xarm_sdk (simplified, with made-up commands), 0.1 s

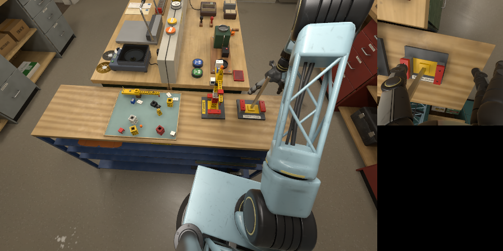R 769 -47 943, -2 5 -100, 33 -94 -5, 152, tips 0 -92 176, 30 124 157, 0 90 178, -30 124 157. Base. Camera 3 221 1701, 47 13 -87, 28 -96 0
arm.set_servo_cartesian([768.6, -47.4, 943.5, -176.9, 0.0, 19.4])
arm.set_gripper_position(850)
arm.move_thumb(0.0, -92.0, 176.2)
arm.move_index(30.3, 124.4, 157.2)
arm.move_middle(0.0, 89.7, 178.2)
arm.move_ring(-30.3, 124.0, 157.5)
base.move(0.0, 0.0, 0.0)

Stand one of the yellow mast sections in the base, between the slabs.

arm.set_servo_cartesian([776.9, -41.4, 957.3, -176.9, 0.0, 19.4])
arm.set_gripper_position(809)
arm.move_thumb(0.0, -84.2, 176.3)
arm.move_index(30.3, 124.8, 156.7)
arm.move_middle(0.0, 81.0, 178.2)
arm.move_ring(-30.3, 123.8, 157.6)
